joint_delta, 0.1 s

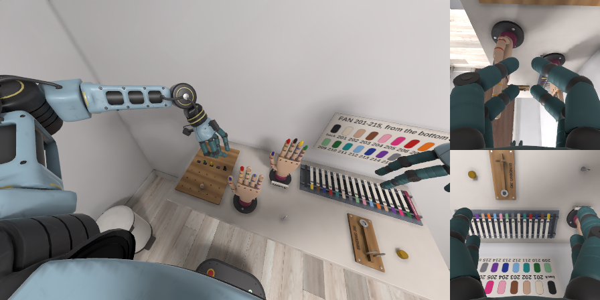R joints 113 72 -93 109 103 -106 -51, 419 -329 316, 0 0 -100, 0 100 0, 112, tips 19 -66 131, 19 66 131, -19 66 131, -19 -66 131. L joints 115 59 -120 109 -56 58 36, 452 153 214, -1 -51 -86, 100 0 -1, 13, tips 19 15 132, 19 -14 131, -19 -14 131, -19 15 131. Torso joints 719. Base. Camera 127 25 617, 63 22 -75, 33 -94 0

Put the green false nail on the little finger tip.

R500499500499500500500500 L440512492414506504392500t500500500i500499501m500501500r500499500 B500500500
